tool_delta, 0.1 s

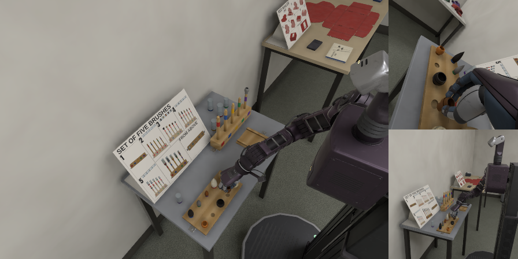R 76 999 498, -7 100 4, -92 -5 -38, 14, tips 13 25 104, 20 50 105, 5 53 105, -8 34 51, -17 33 46. Base. Camera 1058, -5 77 63, 100 7 0

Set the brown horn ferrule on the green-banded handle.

R467479478500500500486t501514496i499492497m500491496r500500499l500500498 B500500500
